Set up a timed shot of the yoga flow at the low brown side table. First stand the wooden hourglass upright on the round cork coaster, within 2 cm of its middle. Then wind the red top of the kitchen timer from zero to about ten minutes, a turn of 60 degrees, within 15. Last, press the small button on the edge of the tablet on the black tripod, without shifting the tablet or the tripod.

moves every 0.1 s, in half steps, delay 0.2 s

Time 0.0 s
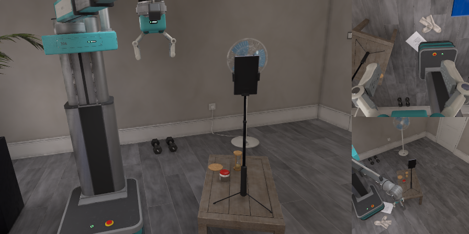C519 R484516413500600500402500480070e471467434

hold
R506500519500496500500
R516500546500490500500
R524498578500486500500
R530498597500482500500
R535500605500478500500
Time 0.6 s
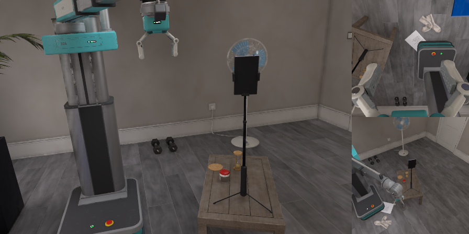C519 R487516420500600500403500475070e472467439

R535500607500478500500
R535500607500478500500
R535500607500478500500
R535500605502480498500
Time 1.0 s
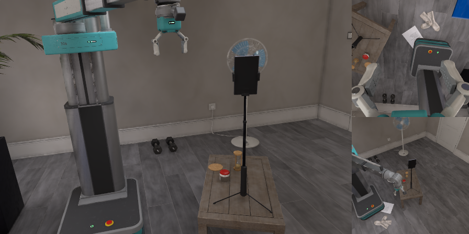C519 R494516442499600500408499460070e478467459

R535500605502480498500
R535500605500478500500
R535500607500478500500
R535500607500478500500
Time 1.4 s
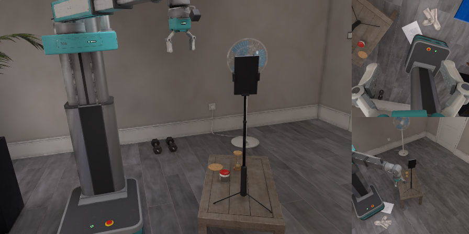C519 R502516465500600500416500446070e483467480

R535500605502480500500
R535500605502480500500
R535500605500478500500
R535500607500478498500
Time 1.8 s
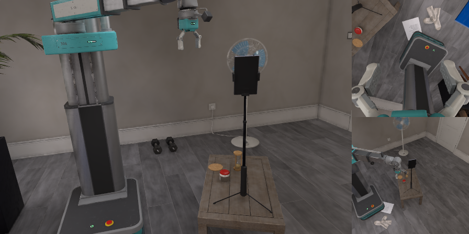C519 R509516486499600500424499435070e489467502

R535500605502480498500
R535500605502480500500
R535500605500478500500
R535500607500478500500
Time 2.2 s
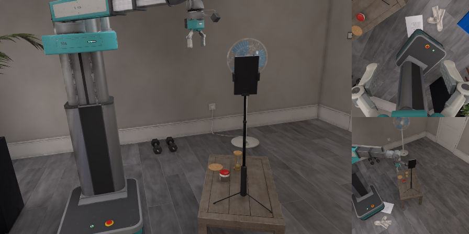C519 R518516512500600500437500422070e495467522

R535500607502478500500
R535500605502478500500
R535500605500480498500
R535500607500480498500
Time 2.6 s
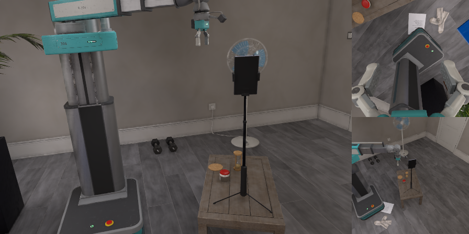C519 R525516535499600500451499413070e502467542

R535500605502478500500
R535500605502478500500
R535500605502478500500
R535500605500478500500
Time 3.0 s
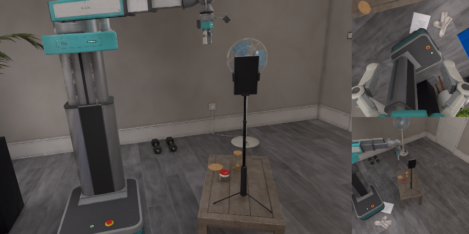C519 R533516558500600500465500406070e508467562

R535500605500480500500
R535500605502480498500
R535500605502478498500
R535500605500478500500
